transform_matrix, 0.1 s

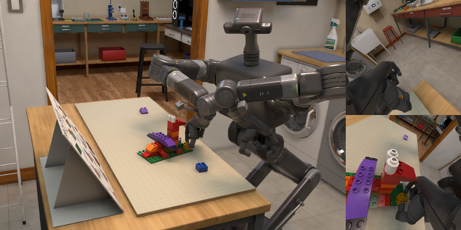R 378 31 31, 19 1 -98, -44 -89 -10, 18, tips 17 24 106, 17 69 108, 7 45 63, -10 43 56, -22 42 51. L 361 359 125, 10 18 -98, 88 -47 0, 32, tips 15 -14 108, 16 -79 109, 7 -43 74, -10 -40 66, -22 -39 60. Base. Camera 1183 1043 642, -55 -76 -35, -82 57 4
right matrix: 0.879 -0.435 0.194 0.378 -0.446 -0.895 0.014 0.031 0.168 -0.099 -0.981 0.031; gripper: 0.018; thumb: 0.017 0.024 0.106; index: 0.017 0.069 0.108; middle: 0.007 0.045 0.063; ring: -0.010 0.043 0.056; little: -0.022 0.042 0.051
left matrix: 0.459 0.883 0.098 0.361 0.865 -0.469 0.180 0.359 0.205 0.002 -0.979 0.125; gripper: 0.032; thumb: 0.015 -0.014 0.108; index: 0.016 -0.079 0.109; middle: 0.007 -0.043 0.074; ring: -0.010 -0.040 0.066; little: -0.022 -0.039 0.060
base: 0.000 0.000 0.000

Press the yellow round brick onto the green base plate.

right matrix: 0.880 -0.435 0.193 0.378 -0.434 -0.900 -0.050 0.030 0.195 -0.040 -0.980 0.040; gripper: 0.022; thumb: 0.017 0.021 0.106; index: 0.017 0.072 0.108; middle: 0.007 0.044 0.064; ring: -0.010 0.043 0.057; little: -0.022 0.042 0.050
left matrix: 0.459 0.883 0.099 0.361 0.864 -0.469 0.182 0.359 0.207 0.002 -0.978 0.125; index: 0.016 -0.079 0.108; middle: 0.007 -0.043 0.075; little: -0.021 -0.040 0.059
